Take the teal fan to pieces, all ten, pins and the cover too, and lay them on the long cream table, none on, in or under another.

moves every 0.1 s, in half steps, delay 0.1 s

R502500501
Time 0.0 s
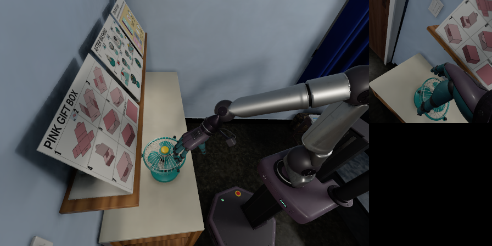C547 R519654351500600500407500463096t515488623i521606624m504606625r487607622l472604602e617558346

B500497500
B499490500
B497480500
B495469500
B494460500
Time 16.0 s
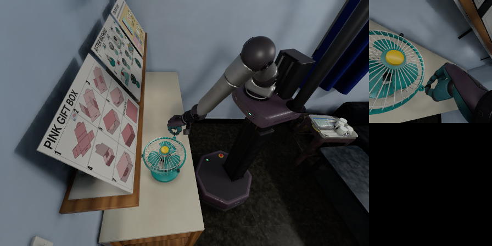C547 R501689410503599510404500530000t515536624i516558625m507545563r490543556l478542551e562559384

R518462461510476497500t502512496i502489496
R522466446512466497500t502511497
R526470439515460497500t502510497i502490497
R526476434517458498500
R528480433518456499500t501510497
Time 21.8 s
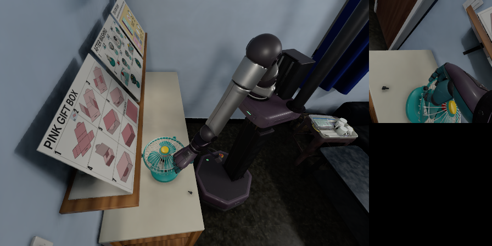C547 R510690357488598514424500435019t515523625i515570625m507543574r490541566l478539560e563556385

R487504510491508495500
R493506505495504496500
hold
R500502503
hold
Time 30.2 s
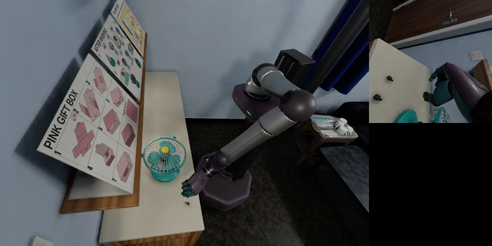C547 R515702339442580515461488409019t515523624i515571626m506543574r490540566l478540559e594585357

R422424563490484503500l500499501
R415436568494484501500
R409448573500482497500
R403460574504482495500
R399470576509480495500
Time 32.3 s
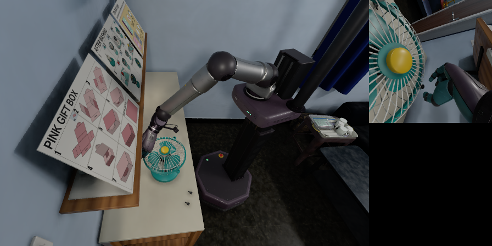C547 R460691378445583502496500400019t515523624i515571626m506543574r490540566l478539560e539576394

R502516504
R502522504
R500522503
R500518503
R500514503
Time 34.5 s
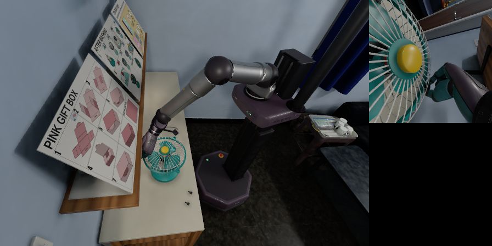C547 R460697378445583502496500400001t515533625i516557626m506543574r490540566l478539559e537581394

Rt502522492m500500497r500500497
R500498503i502479491m500500497r500500497l501500498
R499498504m500500497l500500498
R498492503t504522492m500500497r500500497l500500498
R496480502t508522492i502481492m500500497l500500498
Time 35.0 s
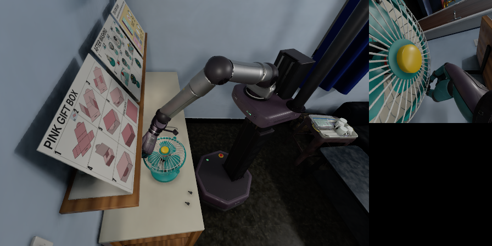C547 R460697378445583502496500400000t512534624i517555625m506543569r490540561l479540556e537581394

R497472500
R502466501m500500497r500501497l500501498
R506470502i493479490l500501498
R506470502
R502474501t503522491i493478489m500501498r500501499l500501498
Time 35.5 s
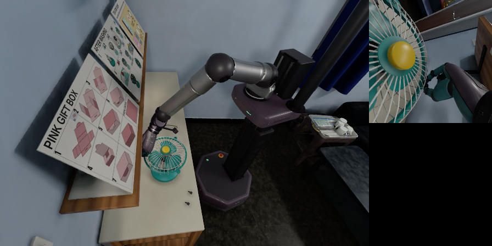C547 R460693379445583503496500400000t518535625i527554626m506543564r490541558l478541553e538577395

Rt505521492i501479491r500501499
Rt505516495i502486495
Rt502510497i501491497m500501499r500501499
Rt500510497m500501500
hold
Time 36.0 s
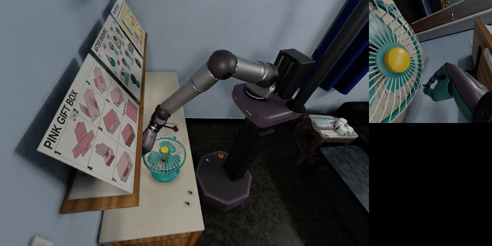C547 R460690378445583502496500400001t520535625i516557626m506545562r490542556l478542551e539575395

R506492499t498508498i501491497
R509478495500502497500t498507498m500500501r500500501l501500501
R526466480499506494500i501492497m500499502
R547462460499512489500t499507498r500500502l501499502
R570468438498518486500t500506498m500499502e556452468
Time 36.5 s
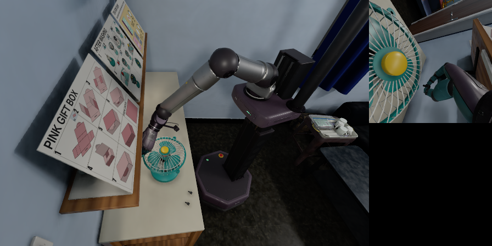C547 R461687377446584503494500400002t517535625i516558626m507545563r490542557l478542551e541572394

R585476422498522480500i501493498m500500502r500499502l500499502e561456462
R594490414496524479500t500505498m500500502
R596500410496526476500m500500502r500499502l500500502
R598512412495526478500
R597518413495524478500
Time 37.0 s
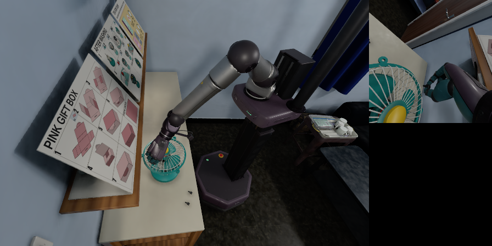C547 R480684361459591509479500402002t517534624i516558626m507544566r490541559l478541554e554563387

R595528415492524478500
R594534416492524478500
R593544418491524480500
R589550420492524481500e549538442
R586560423491522483500
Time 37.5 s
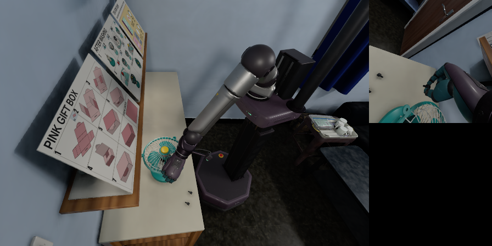C547 R501690342476597510461500408002t517534624i516558626m507544567r490541560l478541555e563563379

R583570428491522483500
R576580433490520484500t499506499m500500501
R570590441490518487500
R561600449491514488500
R551608458493512492500
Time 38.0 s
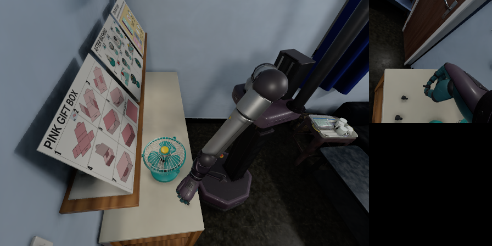C547 R519707326491599506446500416002t516534625i516557626m507544568r490541560l478541555e573577366

R536606470495510493500
R525598481495506496500
R513582490t501507498i501492498
R507564498t501508498m500500499r500500499l500500499
R502546501t501507498m500500498
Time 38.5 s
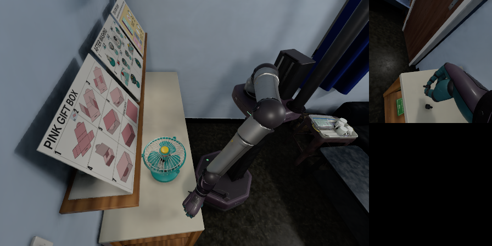C547 R527729319496600503441500419002t515534625i516557626m507544568r490541560l478541555e578598358

R495532506t501506499i501494498m500500499
R491522511l501500500
R487516513m500500501r500500501e494520498
R490512513t501507498
hold
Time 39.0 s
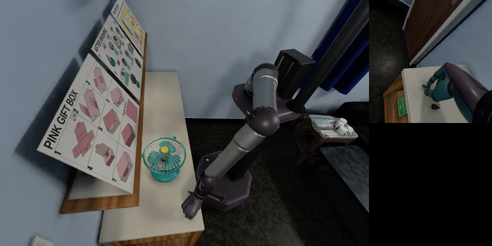C547 R526737320496600503441500419002t515534625i516557626m507544567r490541559l479541554e577606358

hold
Rt500507498i501493498
Rt500508498i501492498m500500499r499501499
R499502504t500509497i501492497m500500498r499501498l500500499
R499502504500502500500t500505499i501496499m500500499r500500499
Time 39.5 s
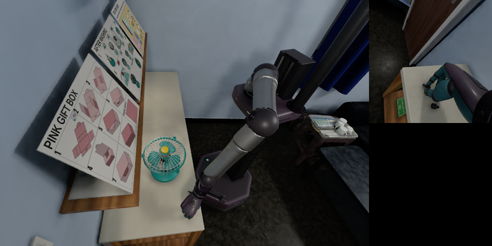C547 R525737320496600503441500419002t516534625i516556626m507544567r490541560l479541554e576606358

R499500504t501500500i500501500m500500501r501499501l500500501
Rt500498500i500503500l500500501
Rt500496500i499505500r500500501
R500494503t500490499i499512499m500500502r500500502l500500501
R500484503t499480499i499521499m500499503l501499503
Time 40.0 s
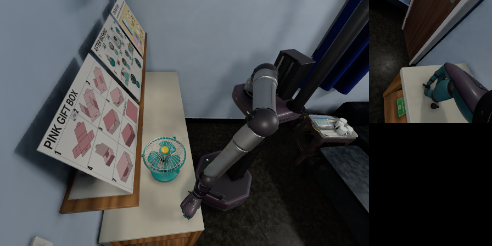C547 R525737320496600503440500420004t516532625i516558626m507544568r491541560l478541554e576606358

R502474501t499482499i499520499m500498504l501498503
R502466501t499493500i500509500m500499504r499500502l500498503
R503466502t499501500i500500501m499500503r499500502l500500502
R502470501i500496501m499501502l500500502
R500480503r500500502
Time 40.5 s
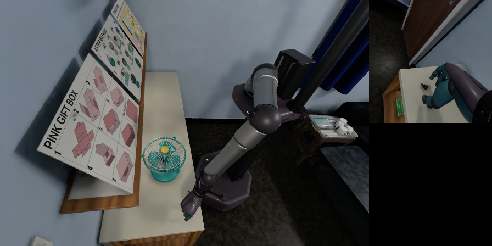C547 R525732320496600503440500420029t515516624i515578625m507543573r490541563l479539558e577602358

Rt500501500m500500501r500500502
hold
Rr500499501
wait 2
Ri500501500m500500501
Rt500493501i501509501m500501511
Rt500482502i502519501m499515535
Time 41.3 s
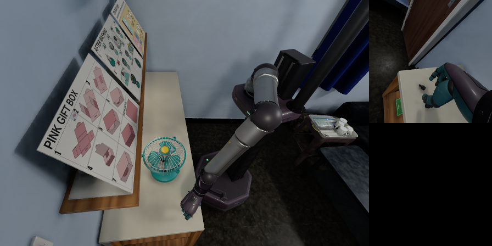C547 R525730320496600503440500420026t515518624i515575626m506543574r490540566l479539559e576599359

Rt500474500i506525499m498537547
Rt500477498i506522498m500558539
Rt500486497i506513497m501545518
Rm502528502
Ri502501500m501512499
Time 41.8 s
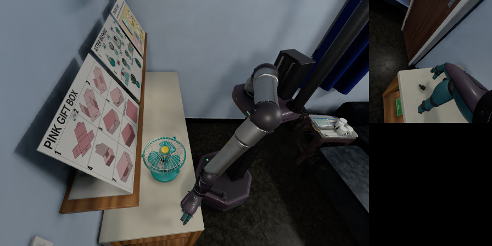C547 R525730320496600503440500420094t515490624i522605625m505594626r490540566l479539559e576599359

hold
R501490506t500511501i501489500m500487500
R497476513i500489501m500488500
R490456523500502500500t500515501i500487500m500488500
R481434536t500512500i500490500m500488500
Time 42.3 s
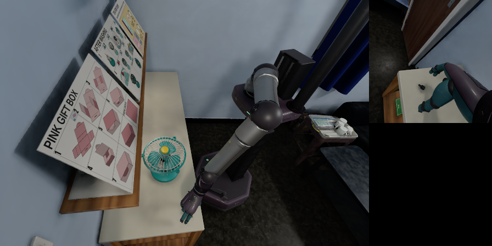C547 R525729321496600503440500420083t515496624i524595626m506594625r490540566l479539559e576598359

R474414549498504499500t500512500i500489500m500488500
R467400561498506499500t500513500i500488500m500488500
R463396570498508499500t500512500i500489500m500489500
R459398577498508499500t500510500i500495500m500495500e464402558
R457404583498508499500t500502500i500495500m500495500
